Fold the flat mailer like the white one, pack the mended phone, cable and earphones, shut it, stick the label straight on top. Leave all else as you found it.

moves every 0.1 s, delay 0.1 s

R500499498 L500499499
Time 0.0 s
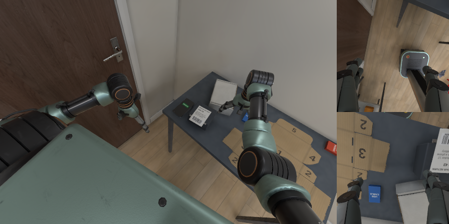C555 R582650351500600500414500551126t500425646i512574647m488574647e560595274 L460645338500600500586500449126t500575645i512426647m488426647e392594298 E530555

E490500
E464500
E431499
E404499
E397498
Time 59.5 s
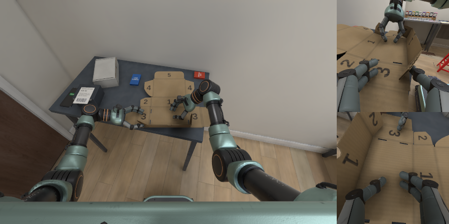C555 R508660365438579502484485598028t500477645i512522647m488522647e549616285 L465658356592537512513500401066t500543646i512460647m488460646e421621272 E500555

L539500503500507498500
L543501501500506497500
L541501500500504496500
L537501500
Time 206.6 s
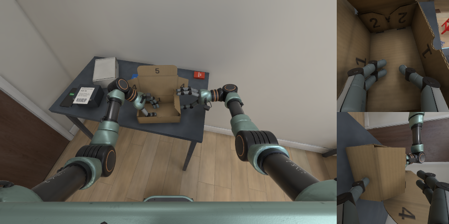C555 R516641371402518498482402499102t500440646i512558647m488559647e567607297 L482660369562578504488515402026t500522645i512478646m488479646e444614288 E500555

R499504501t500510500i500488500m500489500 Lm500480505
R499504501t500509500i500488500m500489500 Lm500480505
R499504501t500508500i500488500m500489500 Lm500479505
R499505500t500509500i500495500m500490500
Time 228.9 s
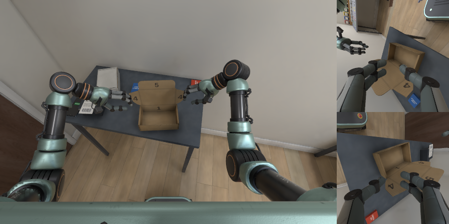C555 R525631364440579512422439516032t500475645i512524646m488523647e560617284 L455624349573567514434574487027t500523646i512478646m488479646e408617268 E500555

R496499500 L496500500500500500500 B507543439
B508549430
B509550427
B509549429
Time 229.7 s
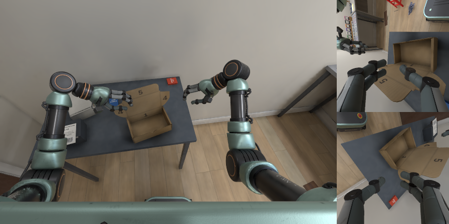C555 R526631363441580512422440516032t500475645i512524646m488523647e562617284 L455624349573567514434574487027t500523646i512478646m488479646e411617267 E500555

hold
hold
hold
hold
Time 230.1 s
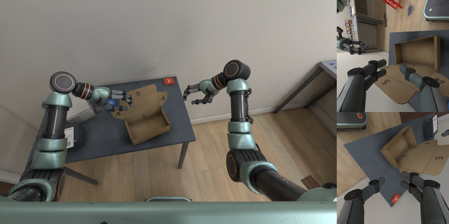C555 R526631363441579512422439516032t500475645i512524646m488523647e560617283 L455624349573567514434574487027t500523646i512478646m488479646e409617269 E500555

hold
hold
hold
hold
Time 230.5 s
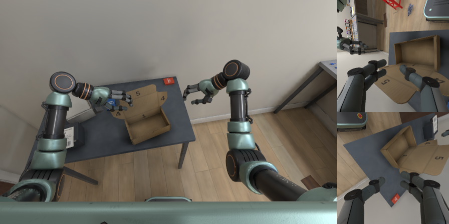C555 R526631363441580512422439516032t500475645i512524646m488523647e561617283 L455624349573567514434574487027t500523646i512478646m488479646e409617269 E500555

hold
L493501497496496501500t500508499i500492500m500491500
L484503496491490501500t500516499i500483500m500483500
L471506493485483502500t500523500i500476500m500476500
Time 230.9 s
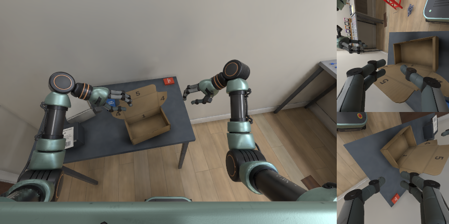C555 R525631363440579512422439516032t500475645i512524646m488523647e560617283 L453625349572568514434573482036t500527646i512475647m488474646e408617268 E500555

L463509491480478503500t500525500i500475500m500475500
L457511490477474503500i500482500
L457510490477473503500
L458510490478472504500
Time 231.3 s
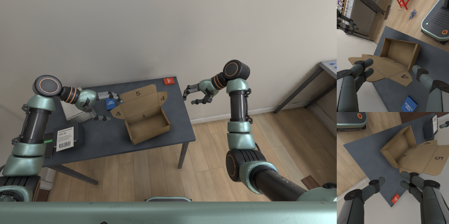C555 R526631363441580512422439516032t500475645i512524646m488523647e561617284 L438629346564575515444560442088t500554646i512448647m488448647e396612263 E500555

L458510490479472504500t500501500
L457511490480471504500
L456511490480470503500
L457510491482470503500
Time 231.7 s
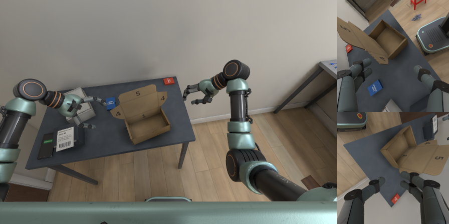C555 R526631364441579512422439516032t500475645i512524646m488523647e561617284 L420634342554583516472535411091t500555646i512446647m488446647e384604256 E500555

L457510491482470504500
L457510490482469505500
L458510490483469505500
L457510490485468505500
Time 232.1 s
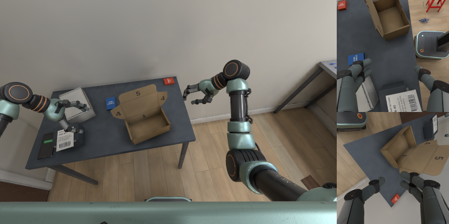C555 R526631364441580512422439516032t500475645i512524646m488523647e561617284 L401638339542589514513510401092t500555646i512446647m488446647e376595252 E500555

L457511490486468504500
L456511490486467505500
L458510490487467505500
L458510491488467506500
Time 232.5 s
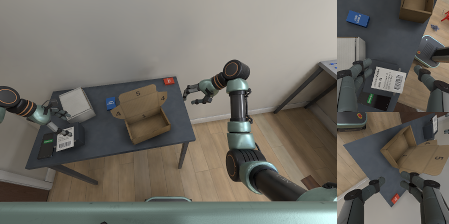C555 R526631364441580512422439516032t500475645i512524646m488523647e561617284 L383644336531594512556493417092t500555646i512446647m488446647e372589249 E500555

L457510490488467506500
L458510490489467506500
L457511490490466507500
L457511491492466507500
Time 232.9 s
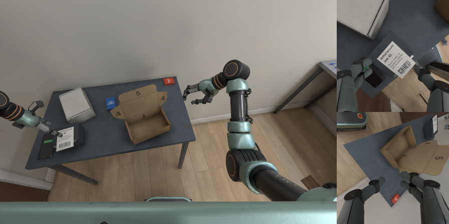C555 R526631364441580512422439516032t500475645i512524646m488523647e561617284 L364648332518598508588487454092t500555646i512446647m488446647e370587249 E500555

L458511491493466507500
L457510491493466508500
L460510491494468508500
L467507492495474507500
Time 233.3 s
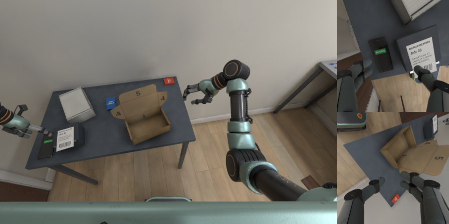C555 R526631364441580512422439516032t500475645i512524646m488523647e561617284 L346653329506600503600494501092t500555646i512446647m488446647e372588252 E500555

L478505494497482505500
L489501497499490503500
hold
L501498499
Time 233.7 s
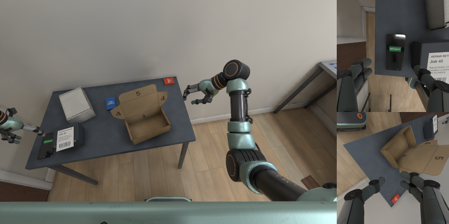C555 R526631364441580512422439516032t500475645i512524646m488523647e561617284 L338656327500600500597500524092t500555646i512446647m488446647e373589255 E500555

hold
hold
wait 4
L502507499
L501518500
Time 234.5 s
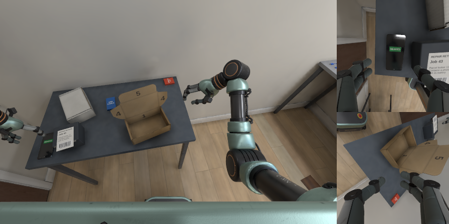C555 R526631364441580512422439516032t500475645i512524646m488523647e561617284 L338656327500600500597500524092t500555646i512446647m488446647e373589255 E500555

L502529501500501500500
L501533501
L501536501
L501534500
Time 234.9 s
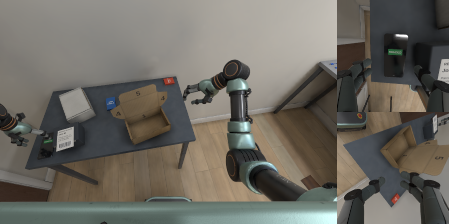C555 R526631364441580512422439516032t500475645i512524646m488523647e561617284 L338668327500600500597500523092t500555646i512446647m488446647e377594259 E500555

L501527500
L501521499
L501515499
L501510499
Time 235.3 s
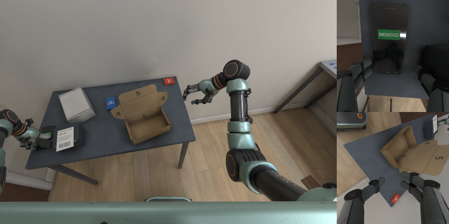C555 R526631364441580512422439516032t500475645i512524646m488523647e561617284 L338680328500600500597500523092t500555646i512446647m488446647e383598265 E500555

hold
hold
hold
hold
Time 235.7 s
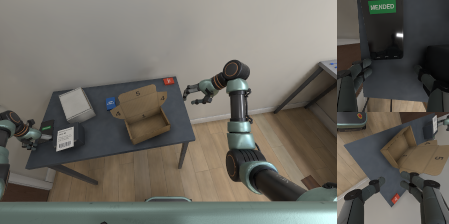C555 R526631364441579512422439516032t500475645i512524646m488523647e560617284 L337681328499600500597501523092t500555645i512446647m488446646e383599267 E500555

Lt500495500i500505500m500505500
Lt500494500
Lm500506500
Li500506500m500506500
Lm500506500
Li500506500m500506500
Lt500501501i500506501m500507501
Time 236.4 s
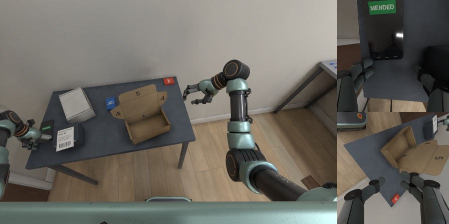C555 R526631364441579512422439516032t500475645i512524646m488523647e560617284 L337681328499600500597501523086t500553645i512449646m488450646e383599267 E500555

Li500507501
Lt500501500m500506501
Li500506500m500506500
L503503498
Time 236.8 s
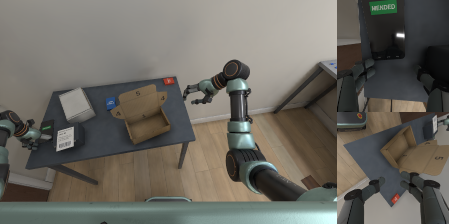C555 R526631364441580512422439516032t500475645i512524646m488523647e561617284 L337681328499600500597501523083t500554646i512452646m488454646e383598267 E500555

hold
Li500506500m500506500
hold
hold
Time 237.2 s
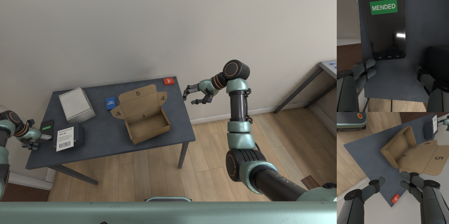C555 R526631364441580512422439516032t500475645i512524646m488523647e560617284 L337681328499600500597501523081t500554645i512455646m488456646e383599267 E500555

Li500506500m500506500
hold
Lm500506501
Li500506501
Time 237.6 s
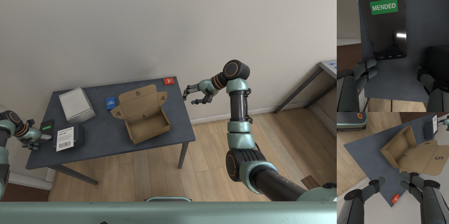C555 R526631364441580512422439516032t500475645i512524646m488523647e561617284 L337681328499600500597501523079t500554645i512457646m488458646e383599267 E500555

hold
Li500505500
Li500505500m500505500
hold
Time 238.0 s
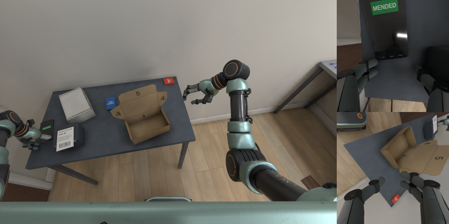C555 R526631364441580512422439516032t500475645i512524646m488523647e560617284 L337681328498600500597502523077t500554645i512460646m488459647e383599267 E500555

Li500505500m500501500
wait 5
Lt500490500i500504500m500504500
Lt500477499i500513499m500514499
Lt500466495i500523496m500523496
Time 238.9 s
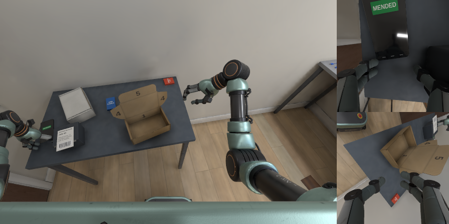C555 R526631364441580512422439516032t500475645i512524646m488523647e560617284 L337681328498600500597502523075t500552645i512461646m488458646e383599267 E500555

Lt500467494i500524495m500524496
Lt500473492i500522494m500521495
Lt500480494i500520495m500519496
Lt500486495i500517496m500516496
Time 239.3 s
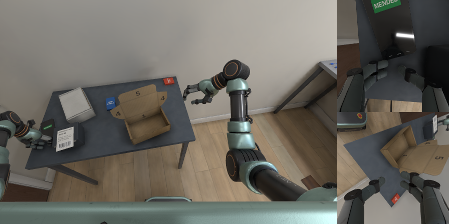C555 R526631364441580512422439516032t500475645i512524646m488523647e561617284 L338682328500600500597500523014t500516640i512485642m488483642e384599267 E500555

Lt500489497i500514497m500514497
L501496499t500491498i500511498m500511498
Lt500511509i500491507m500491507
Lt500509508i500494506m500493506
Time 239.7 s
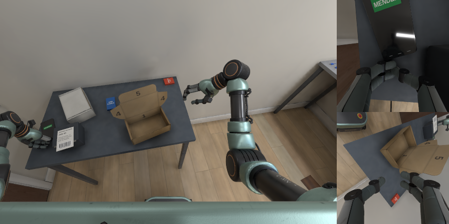C555 R526631364441580512422439516032t500475645i512524646m488523647e561617284 L338682328500600500597500523000t500505637i512499640m488498640e384599267 E500555

Lt500506506i500496504m500496504
L501499498t500506503i500490502m500491502
L502497497t500506503i500489502m500491502
L501492496t500507502i500489501m500490501
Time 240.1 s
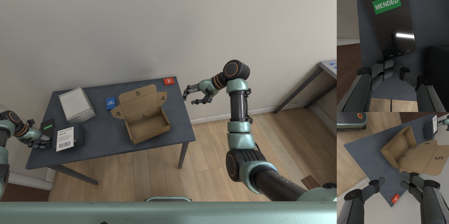C555 R526631364441580512422439516032t500475645i512524646m488523647e561617284 L337681328500600500597500523001t500511644i512493646m488492646e383598267 E500555

L500482495t500506502i500496501m500496501
L498472493t500502500i500501500m500501500
L496464491500499500500t500499499
L493461488500496500500t500498499
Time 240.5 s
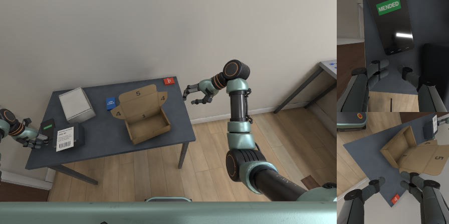C555 R526631363441580512422439516032t500475645i512524646m488523647e561617283 L337675326500600500597500523016t500518647i512484647m488484647e380597261 E500555

L489465484500489500500
L485472478500481500500t500499500
L483479474500474499500
L483484473501473499500
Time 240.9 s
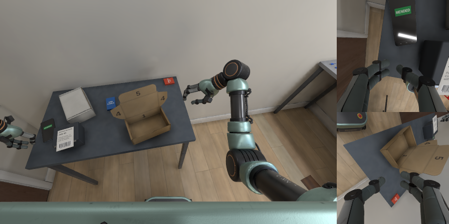C555 R526631364441580512422439516032t500475645i512524646m488523647e561617284 L333661320499600500593501537013t500516646i512486647m488486647e372589252 E500555

L487488478501478500500
L491491484500484500500
L497495492
hold
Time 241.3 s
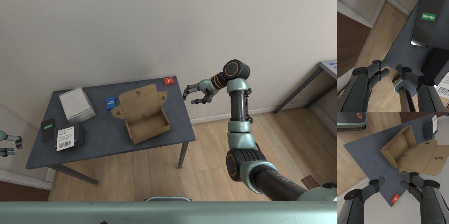C555 R526631364441580512422439516032t500475645i512524646m488523647e561617284 L327657312500600500577500564012t500515646i512486647m488486647e366579245 E500555

L501498499500500500500
hold
B501501498
B505507487
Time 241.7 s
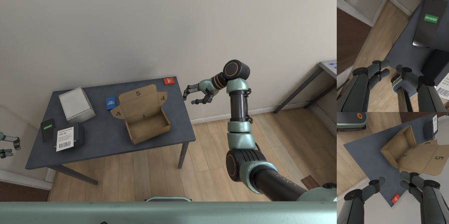C555 R526631364441580512422439516032t500475645i512524646m488523647e561617284 L327656311500600500575500566012t500515646i512486647m488486647e366578245 E500555

B513517470
B520526454
B523529448
B520526453
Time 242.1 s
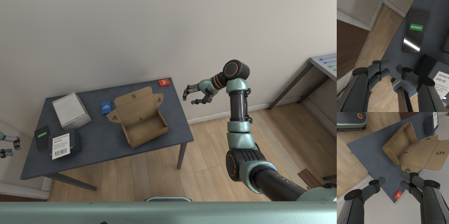C555 R525631365440579512422439516032t500475645i512524646m488523647e559617286 L326656312500600500576500566012t500515646i512486647m488486647e365578247 E500555

B513517470
hold
hold
hold
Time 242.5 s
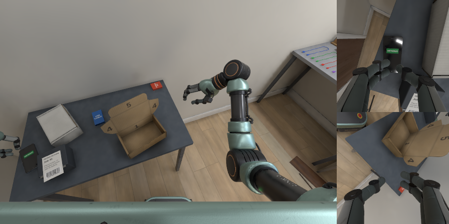C555 R527631363441580512422440516032t500475645i512524646m488523647e563617281 L328657310501600499576500565012t500515646i512486647m488486647e368577243 E500555

hold
hold
hold
hold
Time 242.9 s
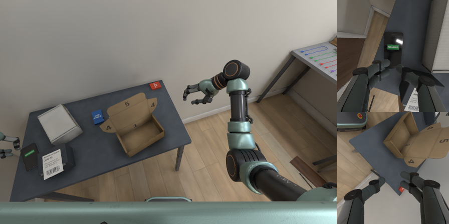C555 R526631364440579512422439516032t500475645i512524646m488523647e560617284 L326656312500600500576500566012t500515646i512486647m488486647e366578246 E500555

hold
hold
hold
L501505499t500503500i500497500m500497500
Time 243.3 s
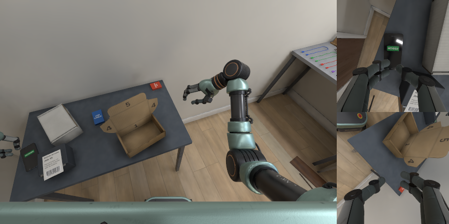C555 R526631364441580512422439516032t500475645i512524646m488523647e561617284 L326656311500600500576500565012t500515646i512486647m488486647e366578245 E500555

L501513500t500511500i500489500m500489500
L502520499t500519500i500481500m500481500
L502523499t500524500i500475500m500475500
L502524498t500525500i500475500m500474500
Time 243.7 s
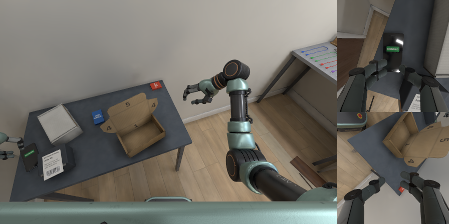C555 R526631364441580512422439516032t500475645i512524646m488523647e561617284 L327661311501600500576500565032t500526646i512476647m488477647e368582246 E500555

L502525499
L502524499t500509499
L502524499500499500500
L502522499
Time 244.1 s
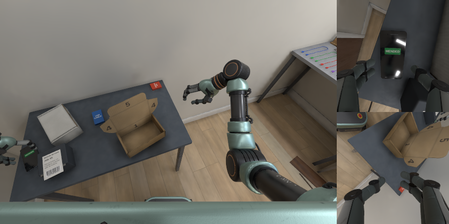C555 R526631364441580512422439516032t500475645i512524646m488523647e561617284 L327672311501600500576500565080t500549646i512453647m488452647e373590250 E500555

L502519499
L501515499
L500509499
L501504499i500499500
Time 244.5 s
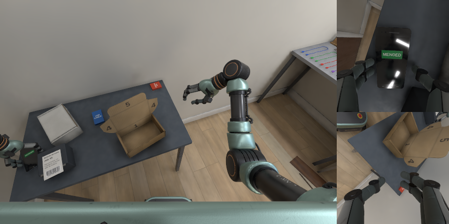C555 R526631364441580512422439516032t500475645i512524646m488523647e561617284 L327681311501600500575499566081t500550645i512452647m488451647e376595255 E500555

hold
L501504499
Lm500501500
hold
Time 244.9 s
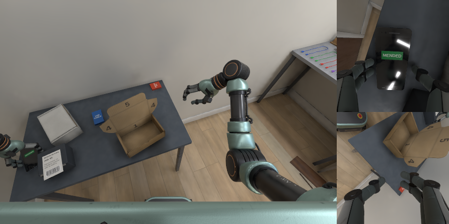C555 R525631364440579512422439516032t500475645i512524646m488523647e560617284 L326681312499600499575501566082t500550645i512451646m488451647e376595257 E500555

Lt500496500i500504500m500504500
Lt500495500i500505500m500505500
hold
Li500506500m500506500
hold
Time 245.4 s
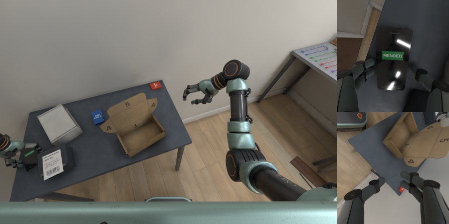C555 R526631364441579512422439516032t500475645i512524646m488523647e560617284 L326681312500600499575501566078t500548645i512453646m488452646e377595257 E500555

Lt500496501i500506501
Lt500501501i500501501m500506501
Lm500506501
Lt500502500m500506500
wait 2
Lm500501500
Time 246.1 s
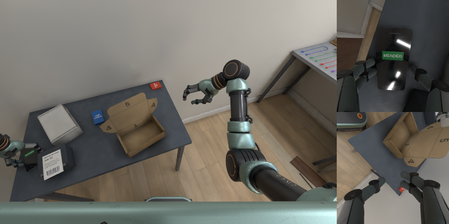C555 R526631364441579512422439516032t500475645i512524646m488523647e560617284 L326681312500600499575501566075t500548646i512453646m488457646e376595257 E500555

Lt500488499i500510500m500509500
Lt500475497i500520499m500518498
Lt500466493i500528497m500526496
Lt500475494i500520497m500523496
